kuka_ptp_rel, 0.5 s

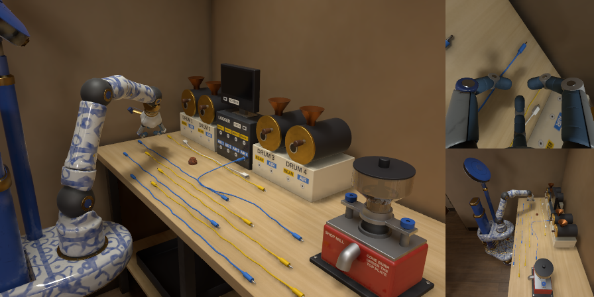R joints -26 18 7 92 33 45 -1, 488 392 78, 17 61 -78, 93 15 32, 30, tips 0 -23 132, 20 11 133, -20 11 133. Torso joints 277. Base. Camera -171 -1165 599, 52 78 -34, 83 -56 -1

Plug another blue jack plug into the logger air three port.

PTP_REL {A1 -1.45, A2 9.96, A3 3.36, A4 -9.95, A5 -1.70, A6 5.83, A7 -7.33}
